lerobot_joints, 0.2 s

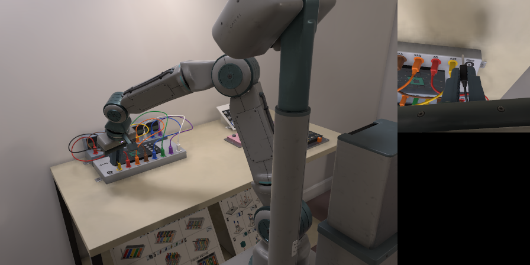R joints -12 16 24 99 -26 47 37, 553 252 93, 43 3 -90, -19 98 -6, 11. Torso joints 295. Base. Camera -393 517 570, 78 -49 -39, -55 -84 -5
{"j1.pos": -12.1, "j2.pos": 15.6, "j3.pos": 23.7, "j4.pos": 99.4, "j5.pos": -26.0, "j6.pos": 46.6, "j7.pos": 36.9, "grip.pos": 10, "t1.pos": 294.6, "forward.pos": 0.0, "left.pos": 0.0, "turn_left.pos": 0.0}

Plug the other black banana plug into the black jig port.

{"j1.pos": -16.9, "j2.pos": 14.1, "j3.pos": 19.7, "j4.pos": 102.3, "j5.pos": -36.3, "j6.pos": 39.4, "j7.pos": 50.2, "grip.pos": 0, "t1.pos": 294.6, "forward.pos": 0.0, "left.pos": 0.0, "turn_left.pos": 0.0}
